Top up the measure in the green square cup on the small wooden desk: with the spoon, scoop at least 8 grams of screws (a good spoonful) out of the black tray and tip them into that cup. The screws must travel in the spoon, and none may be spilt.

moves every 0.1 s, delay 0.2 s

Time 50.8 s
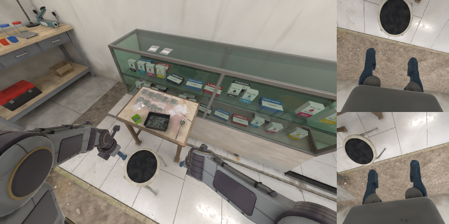C553 R525650277500600500592500460072e550557237 L438639292500600500591500460072e450535257 E523553

hold
B501502501
B503508505
B506516509
B509524514
B512532518
B515539522
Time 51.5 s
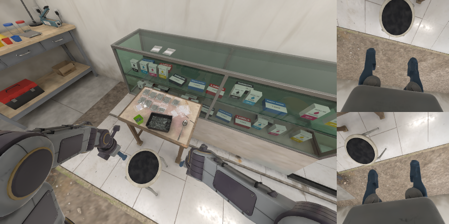C553 R526649276500600500592500461072e552557237 L440639290500600500592500461072e451534255 E523553

B518545526
B519551529
B520556532
B522560534
B523562535
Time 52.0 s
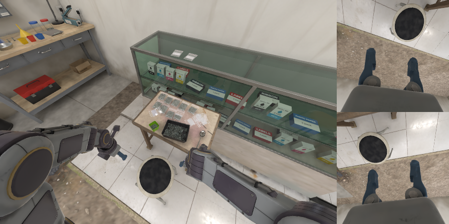C554 R523653278500600500592500460072e551560234 L436642292500600500592500460072e451538255 E523553

B523564536
B523565537
B524565538
B521564537
B519563535
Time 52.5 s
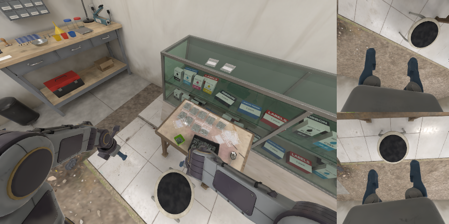C554 R523648283500600500593500463072e552555240 L436637295500600500593500462072e452532258 E523553

B518560533
B518555531
B518550529
B516544525
B514537521
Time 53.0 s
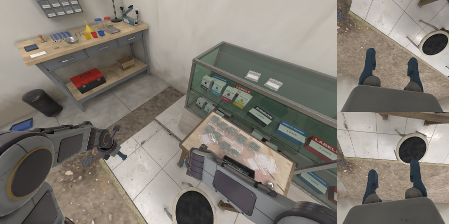C554 R521650278500600500592500460072e549557234 L435639292500600500592500460072e449534255 E524553

B512530518
B509523514
B506515509
B503507504
hold
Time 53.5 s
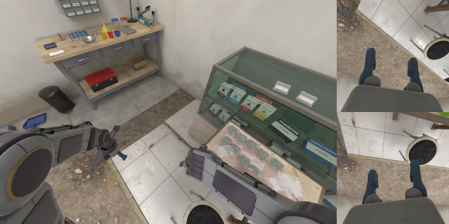C553 R525650278500600500592500462072e552558237 L438639291500600500592500461072e452535255 E524553

hold
hold
hold
hold
hold
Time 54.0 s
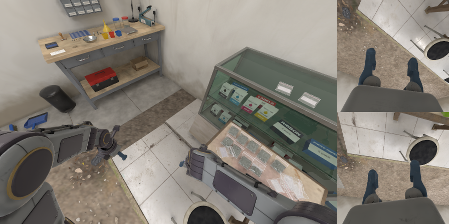C553 R528647280500600500592500460072e553555239 L441637294500600500592500460072e453532259 E523553

E496501
E479503
E449508
E415514
E387518
E369521
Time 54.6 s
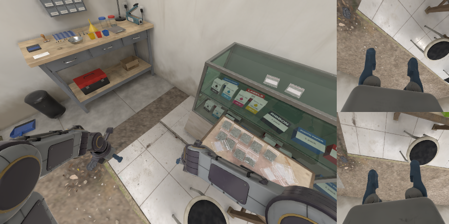C554 R524647282500600500595500468072e553554244 L437636289500600500595500467072e451532255 E516554

E366521
E376520
E401516
E435511
hold
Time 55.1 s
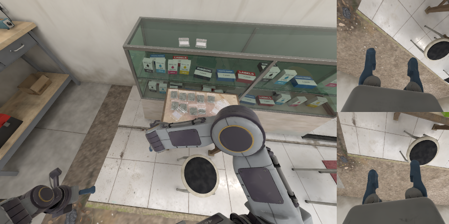C560 R489646284500600500595500532072e535553272 L415635237500600500595500532072e448531219 E478560

hold
hold
hold
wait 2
R507499503501501500500
R515499508501501500491
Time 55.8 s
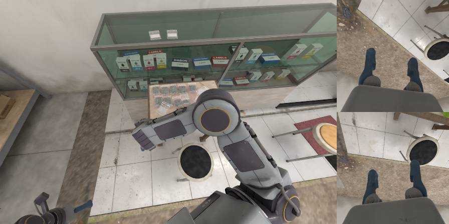C562 R479646284500600500585500553072e526553282 L418635220500600500585500553072e454530210 E468562

R530498516502503501500
R542497523503504501485
R552497527504505502500
R557499529505506502484
R559501530505506501500
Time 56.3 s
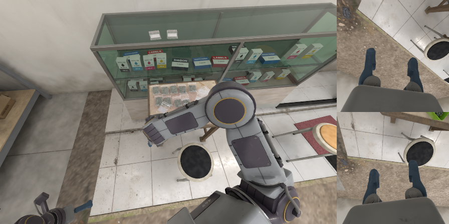C562 R489645290499600503586500550062e533550285 L418635220500600500585500553072e454530210 E468562

R559503531505506501493
R559505531505506501500
R560507531505506501490
R560510530505506501500e550505510
R560511530505506501493
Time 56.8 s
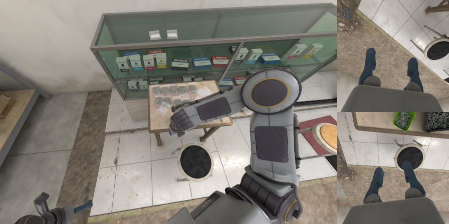C562 R514646303497599510590499543041e553546291 L418635220500600500585500553072e454530210 E468562

R559514530505506501500
R559515531505506501500
R559518531505506501500
R559519531505506501500
R558521531505506501500
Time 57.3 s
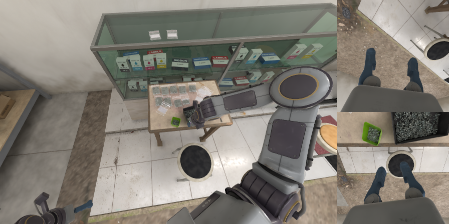C562 R539652316495598517594498535031e574550294 L418635220500600500585500553072e454531210 E468562

R558523530506506501500
R558525530506506501500e539526495
R558527530506506501500
R557529530505506501500
R556530530505505501500
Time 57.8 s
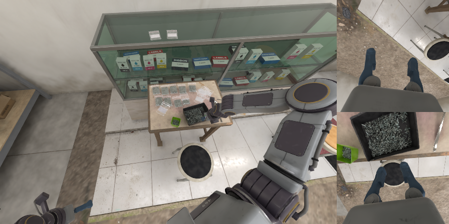C562 R563661328495597524596499526031e592558293 L418635220500600500585500553072e454531210 E468562

R556532530505505501500
R556533529505505501500
R554534528505505501500
R550532527505505501500
R540526522505504501500
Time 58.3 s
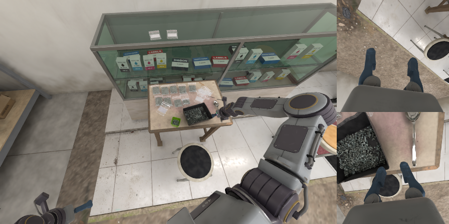C562 R586675341494595530598500519031e602571292 L418635220500600500585500553072e454530210 E468562

R529519516504503500500
R517510510503502500500
hold
R503501503
hold
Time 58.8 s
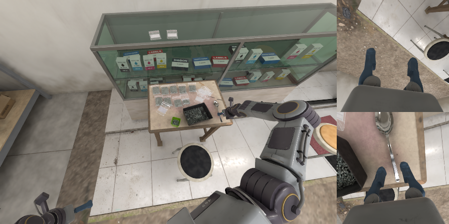C562 R599684347495594535599500514031e604582293 L418635220500600500585500553072e454530210 E468562

hold
hold
R498502511500501500495
R497505521500501500492
R495509529500502500500
R494512530500502500492
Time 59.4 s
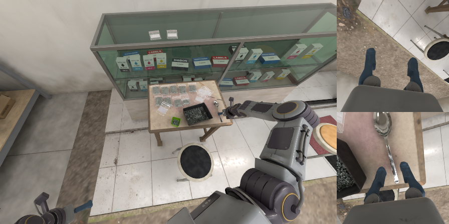C562 R600684349495593536599500514031e604583294 L418635220500600500585500553072e454530210 E468562

R494514525500502500500
R496514518
R497510511
R499506505
hold
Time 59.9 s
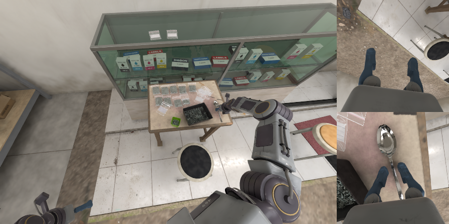C562 R598688359496593535599500511021e594591300 L418635220500600500585500553072e454530210 E468562

hold
hold
R500500500500500500479
hold
hold
hold
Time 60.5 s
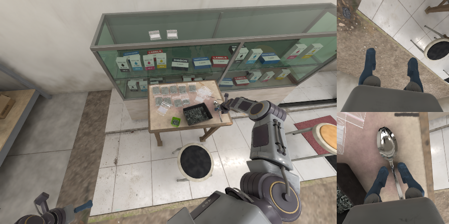C562 R597690361496593536599500511021e592593301 L418635220500600500585500553072e454530210 E468562

hold
hold
hold
hold
R500499500
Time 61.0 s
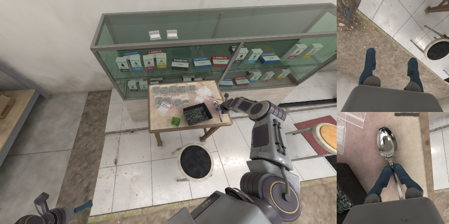C562 R597690361496593535599500511005e592593301 L418635220500600500585500553072e454530210 E468562

R500496500
R500491500500499500500
R498485498498496500500
R496480497496492500500
R494479496493487499500
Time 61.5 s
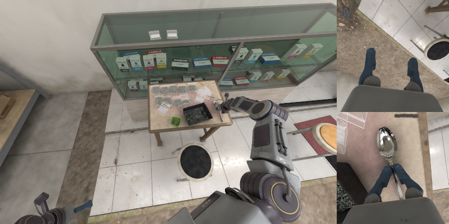C562 R597689361496593535599500512004e593592300 L418635220500600500585500553072e454530210 E468562

R493479495491483498500
R492480494490480497500
R491481493490479496500
R491482493490478496500
R491483493490478495500
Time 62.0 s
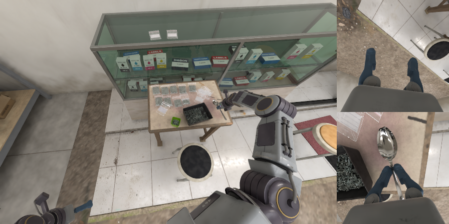C562 R595680359492597524595500533004e593585301 L418635220500600500585500553072e454530210 E468562

R492484494490478494500
R492485494490478494500
R492486494491478493500
R492487493492478493500
R492488493492478492500
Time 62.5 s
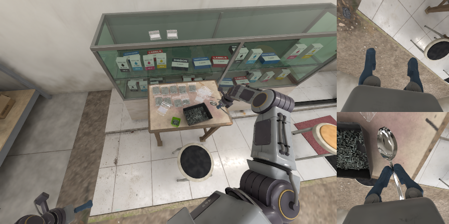C562 R591673356494600508579500561004e587579303 L418635220500600500585500553072e454530210 E468562

R493489494492478492500
R493489495493478492500
R493490495494479491500
R493491494494479491500
R493492494495479490500
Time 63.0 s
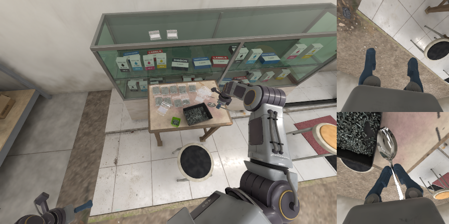C562 R588668353505600497556500583004e578575305 L418635220500600500585500553072e454530210 E468562

R492492495496478490500e477492501
R492493495496478490500
R493494495497478489500
R493494495497479489500
R493495496498479489500
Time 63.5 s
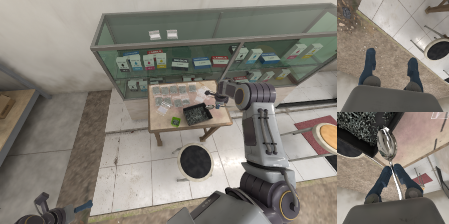C562 R585665351521598494527500596004e568571305 L418635220500600500585500553072e454530210 E468562

R493495496499479489500
R493496496500478489500
R493497496500478489500
R492498496501479490500
R493498496501481490500
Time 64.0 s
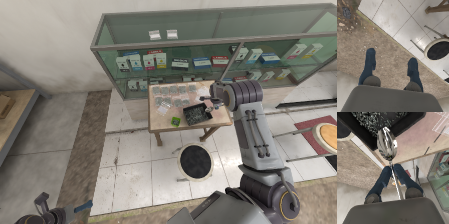C562 R582663349537593502495500600004e556568304 L418635220500600500585500553072e454531210 E468562

R494498497502484492500
R496499498501488494500
R498499499
hold
hold
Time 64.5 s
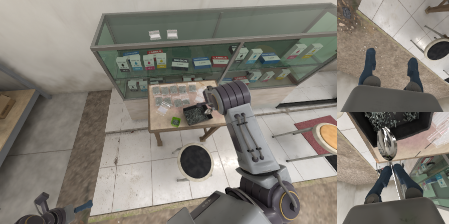C562 R579662348546588514471500596004e546567301 L418635220500600500585500553072e454530210 E468562

hold
R499504499501500498500
R498510498501501496500
R497518497501501493500
R496525497501502492500
R495528497
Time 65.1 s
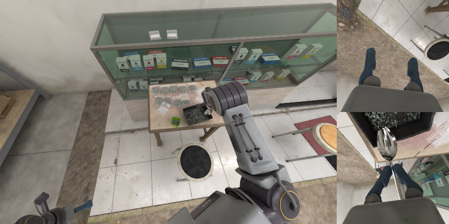C562 R579663348547587515470500595004e544568301 L418635220500600500585500553072e454530210 E468562

R493528497500501499500
R492525497498500505500
R491521497496500511500
R489517497495500516500
R487515495494500520500
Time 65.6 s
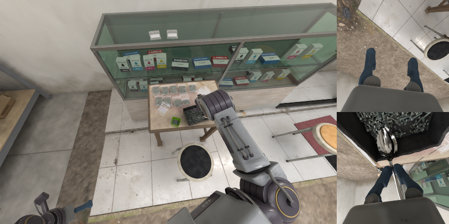C562 R577674346553584514472502596005e541579302 L418635220500600500585500553072e454530210 E468562

R482513494494500519500
R478510493495500517500
R472507492497500512500
R467504490498500507500
R467503489499500504500
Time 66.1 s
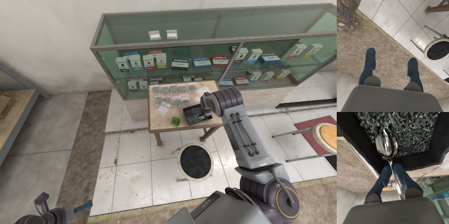C562 R571680344531595506472503596005e549578304 L418635220500600500585500553072e454531210 E468562

R469502490498500504500
R478503493498500507500
R486504495497500510500
R494505498496500513500
R499504500495500515500
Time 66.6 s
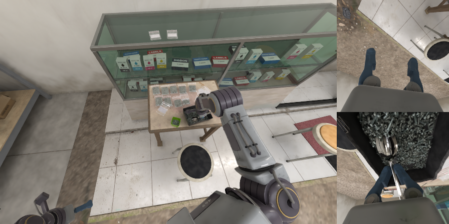C562 R558682340522598504472503596005e547576304 L418635220500600500585500553072e454530210 E468562

R502501501495499516500
R503496501495500517500
R504490501495500519500
R505485502494500521500
R505481502493500522500
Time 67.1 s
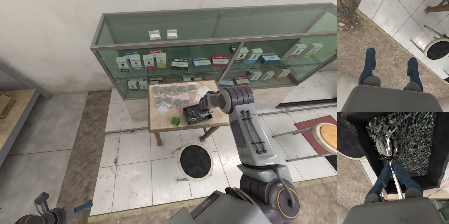C562 R557683340501600497471503596005e557576306 L418635220500600500585500553072e454530210 E468562

R504480501493500523500
R502479501493500523500
R501479500493500523500
R500478500493500523500
R498478499493500523500
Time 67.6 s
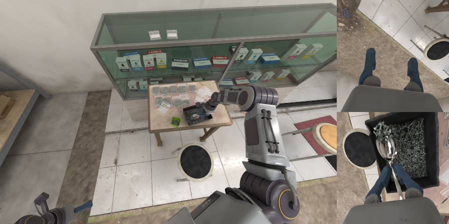C562 R559675340470594488470503595005e575576305 L418635220500600500585500553072e454530210 E468562

R497477499493500523500
R497478499493500521500
R498482499495500517500
R499487499496500512500
R499492500498500507500
